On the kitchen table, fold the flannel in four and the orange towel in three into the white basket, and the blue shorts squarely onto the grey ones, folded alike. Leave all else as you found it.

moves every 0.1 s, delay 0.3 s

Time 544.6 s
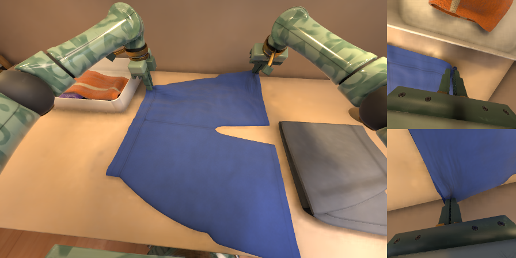C555 R567584383504589546400499510002e590542290 L458588364500600506510494599009e413546303 E505555

R500495496 L500498498
hold
hold
hold
hold
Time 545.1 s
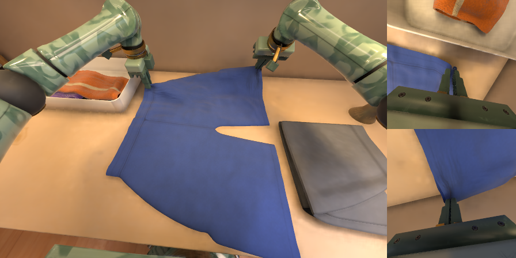C555 R567577380504587549400499510002e595541288 L457586362500600510510490599009e410545303 E505555

R499493497501500499500 L499496498501500500500
R499486493502500499500 L499492496503500499500
R499478488504500499500 L499487493504500499500
R499473485504500499500e516489490 L500485492504500500500
R499472483504499499500e516487490 L499484491505500500500
R498472482504500500500 L499484491505500499500
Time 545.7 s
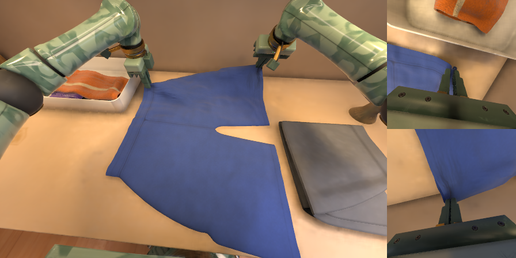C555 R567575379505587550400500510002e596540287 L457584362501599512510488599009e409544302 E505555

R498474481504500500500 L499485491505500499500
R498474481504500499500 L499487491504500499500
R498474480504500499500 L499487491504500500500
R498474480504500499500 L499487491505500500500
R498475479504500499500 L499488491505500500500
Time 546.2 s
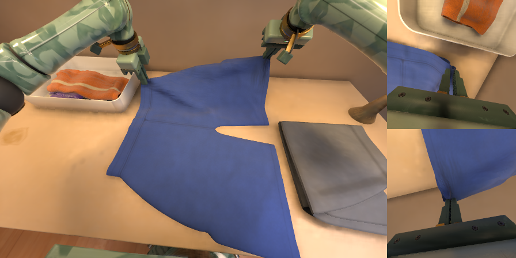C555 R566561370506582557400500510002e604534283 L457577357502598520510479597009e403542299 E505555

R497476478504500500500 L498490491504499499500
R496477477504500500500 L498490490504500499500
R497477476504500499500 L499490490504500500500
R496478475504500499500 L499490490505500500500
R497480475505500500500 L499491490505500500500
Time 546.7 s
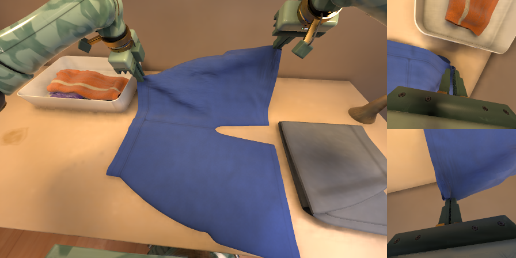C555 R564548360507577564400501510002e610529277 L456571353503596529509471595009e397540297 E505555

R496480475505500500500 L498490490504500500500
R496481474504500499500 L499490489504500500500
R496482474503500499500 L498491489505500499500
R496483473503500500500 L498492488505500499500
R496484472504500500500 L498492488504500500500
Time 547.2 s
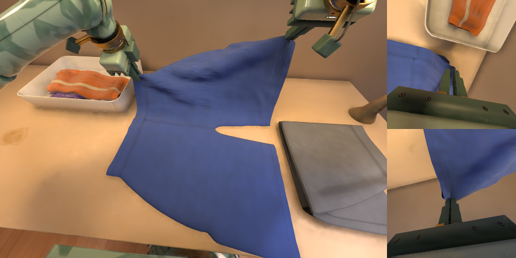C555 R562536347507571571400500510002e615523272 L456566348504593537509463592009e393538294 E505555

R496485472504500499500 L499492488504500500500
R496488477 L499494490504500500500
R497492484501500500500 L499495492503500500500
R499496491501500500500 L499497496
hold
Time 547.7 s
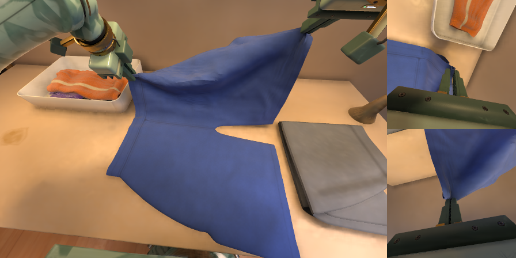C555 R560527332508565576400501510002e619516266 L455562342505589545509455589009e388536290 E505555

hold
hold
hold
hold
hold
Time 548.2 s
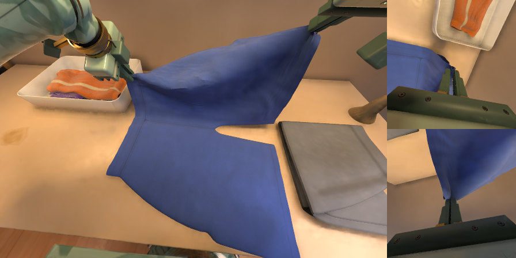C555 R559525328508564576400501510002e619514264 L454561340505588547509453588009e387536289 E505555

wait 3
B494500500
B481500500
B465500501
B453500501
B447500501
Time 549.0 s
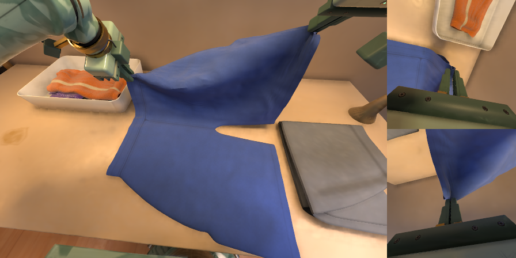C555 R559526328508564576400501510002e619514264 L454561340505588547509453588009e387535289 E505555

B449500500
B458500500
L500500500 B473500500
B489500500
R500501503
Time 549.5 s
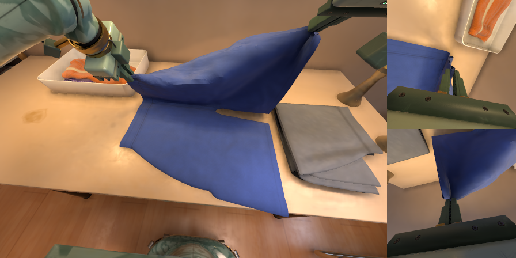C555 R559525328508564576400501510002e619514265 L454561340505588547509453588009e387536289 E505555

hold
hold
hold
hold
hold
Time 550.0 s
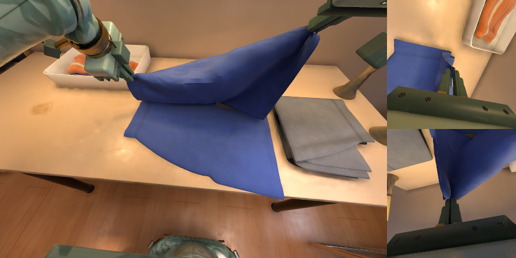C555 R559525328508564576400501510002e619514264 L454561340505588547509453588009e387536289 E505555

hold
hold
hold
hold
hold
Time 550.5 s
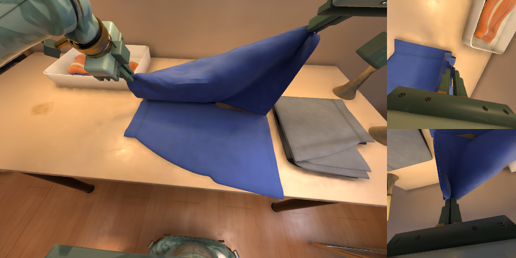C555 R559525328508564576400501510002e619514264 L454561340505588547509453588009e387536289 E505555

hold
hold
hold
hold
hold
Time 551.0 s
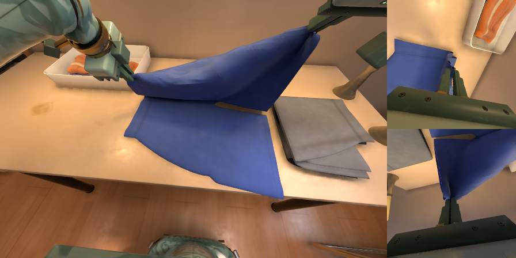C555 R559525328508564576400501510002e619514264 L454561340505588547509453588009e387536289 E505555

hold
hold
hold
hold
hold
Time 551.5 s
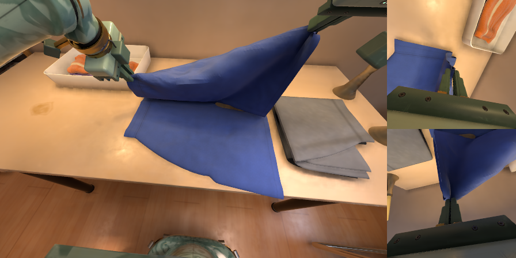C555 R559525328508564576400501510002e619514264 L454561340505588547509453588009e387536289 E505555

hold
hold
hold
hold
hold
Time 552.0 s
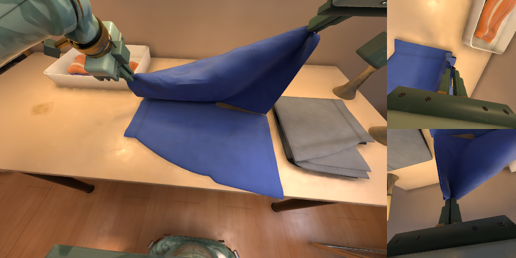C555 R559525328508564576400501510002e619514264 L454561340505588547509453588009e387536289 E505555

hold
hold
hold
hold
hold
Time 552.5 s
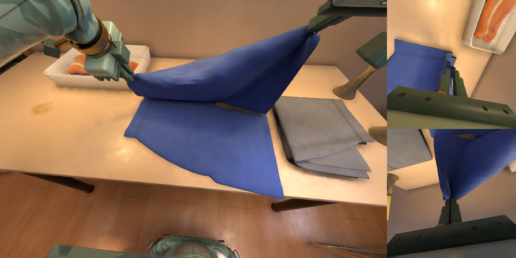C555 R559525328508564576400501510002e619514264 L454561340505588547509453588009e387536289 E505555

hold
hold
hold
hold
hold
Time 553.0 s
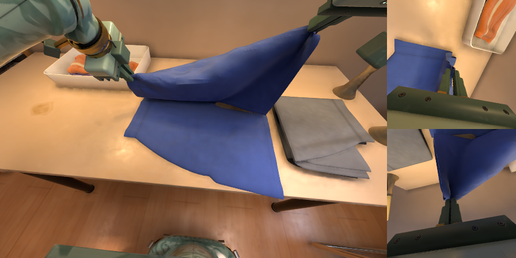C555 R559525328508564576400501510002e619514264 L454561340505588547509453588009e387536289 E505555

R500499500 L500499500
R500499501 L500499502 B498500500
R500499503 L500499503 B496500500
R500499503 L500499503 B495500500
R501499504 L500499504 B495500500
R501499507 L501500506 B494500500
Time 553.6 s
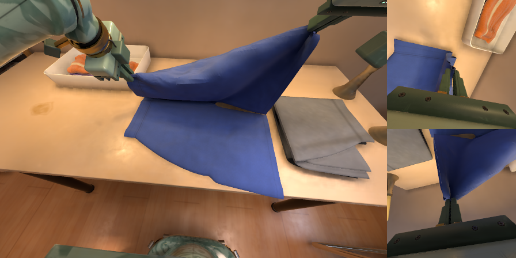C555 R559525329508564576400501510002e619514264 L454561340505588547509453588009e387536289 E505555

R501499508 L501500508 B492500500
R500499508 L501499508 B491500500
R501498508 L500499509 B490500500
R501499510 L500499511 B489500500
R501499511 L501499511 B488500500
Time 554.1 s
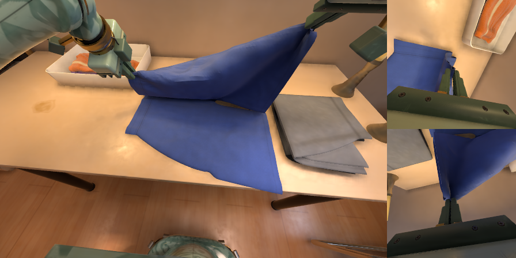C555 R559525332508564576400501510002e618515266 L455561343505588547509453588009e389536290 E505555

R501498512 L501499511 B487500499
R501499513 L501499513 B486500499
R501499513 L501499514 B486500500
R501498514 L501499514 B485500500
R501499515 L501500515 B485500500
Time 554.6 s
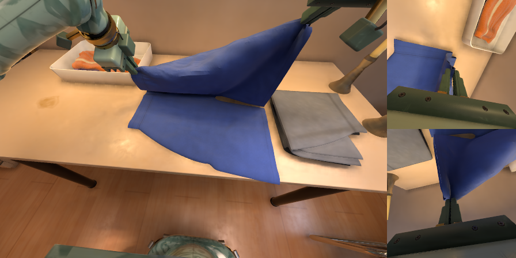C555 R560525338508564576400501510002e617517268 L455561350505588547509453588009e391537293 E505555

R502499515 L501499515 B484500500
R502499515 L501499516 B484500500
R501498515501500500500 L501499516 B483500500
R501498516 L501499516 B483500500
R502499516 L501499516 B483500500
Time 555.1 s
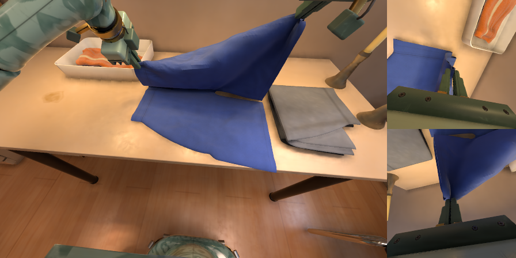C555 R561526347508565576400501510002e614519272 L456561358505588547509453588009e396538296 E505555

R502499516 L501499516 B483500499
R502499517 L501500517 B482500499
R501498516 L502499516 B483500500
R501498516 L502499516 B483500500
R501499516 L501500516 B484500500
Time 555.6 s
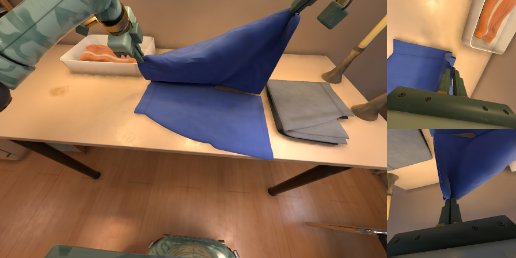C555 R562525356508564576400501510002e611520275 L457561367504588547509453588009e401539299 E505555

R502499515 L501499515 B484500500
R501498514 L501498515 B484500500
R501498514 L501499514 B484500500
R501499514 L501499513 B485500500
R501499513 L501499513 B486500499
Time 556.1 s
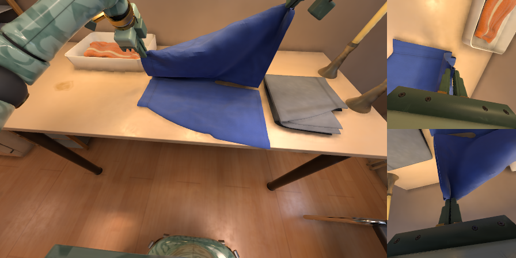C555 R563525365508564576400501510002e607521279 L458561376504588547509453588009e407539302 E505555

R502499512 L501499513 B487500499
R502499511 L501499511 B488500500
R501498511 L501499510 B489500500
R500498510 L500500510 B490500500
R500499508 L501500509 B490500500
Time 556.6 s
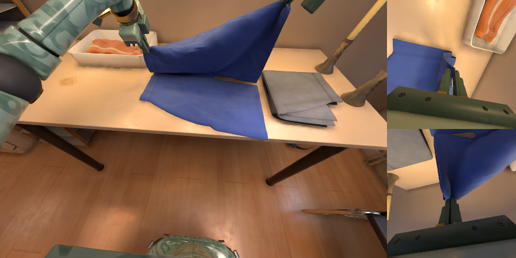C555 R563525372508564576400501510002e603522282 L458561384504588547509453588009e414538304 E505555

R501499507 L501499508 B491500500
R501498506 L501499506 B493500500
R501498505 L500499505 B494500500
R501499504 L500500504 B495500500
R500499502 L500498503 B496500500
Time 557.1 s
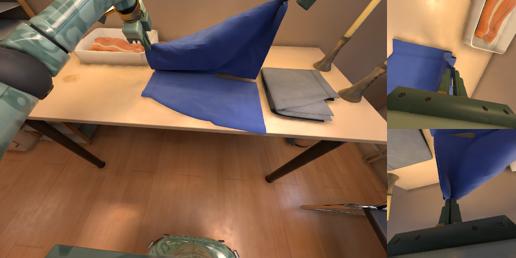C555 R564525378508564576400501510002e599522285 L459561390504588547509453588009e419537306 E505555

R500499502 B497500500
R500499501 L500499501
hold
hold
hold
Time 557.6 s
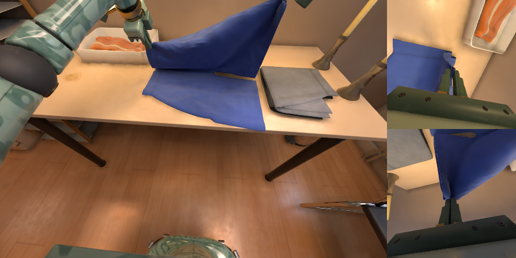C555 R564526380508564576400501510002e598522286 L459561392504588547509453588009e421536307 E505555

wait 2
R500499499
hold
R501502500
R502507503501500500500 L499500499501500500500
R503514505502500500500 L499502499502500500500
R503519505503500500500 L498503498502500500500
R503519501503500500500 L498504497503500499500
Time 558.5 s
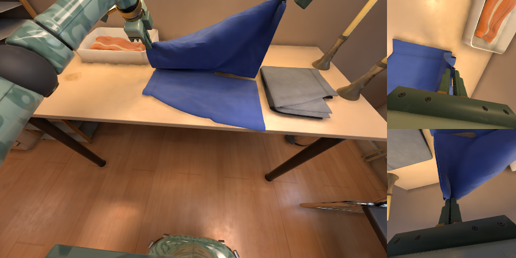C555 R564526381508564576400501510002e598522286 L459561392504588547509453588009e422536307 E505555

R502516495503500500500 L497504496504499499500
R498512487503500500500 L496505493505499500500
R497509479502500500500 L496505490505500500500
R496508473502500500500 L496506488505500500500
R495507470502500500500 L497506488505500499500
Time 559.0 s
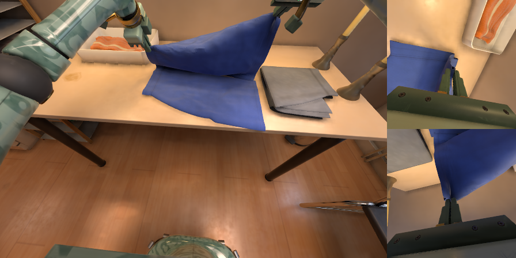C555 R565536381508560579400500510002e601529284 L458563391505585552508448585009e417539305 E505555

R495507469502500500500 L497506488505500499500
R495508471502500500500 L496506489504500500500
R496510473503500500500 L497506490504500500500
R496512475503500499500 L498507491504500500500
R496513477504500499500e511505489 L498507492504500500500
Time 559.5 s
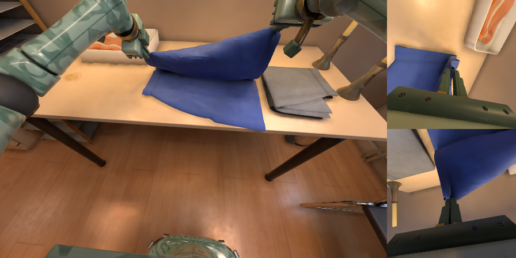C555 R563540367508556582400500510002e610533278 L456567385506580560507440579009e407545301 E505555

R496513478504500500500 L497507493504500500500
R497514478504500500500 L498506493504500500500
R497515478505500499500 L498507493504500500500
R496517479505500499500 L498507493504500500500
R496517480505500500500 L498507493504500499500
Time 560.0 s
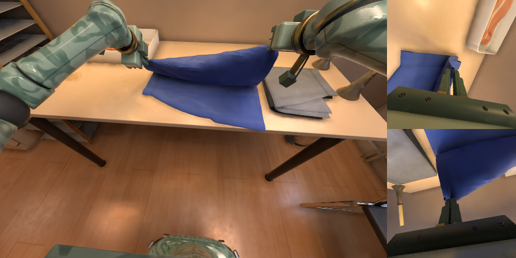C555 R561547355508550586400500509002e616537272 L455572381506575566507434575009e401550297 E505555

R497517481504500500500 L498507494504500499500
R497518481504500499500 L498507494504500500500
R496518482505500499500 L498507494503500500500
R497518483505501500500 L499507494503500500500
R497518483505501500500e502512494 L499507495503500500500
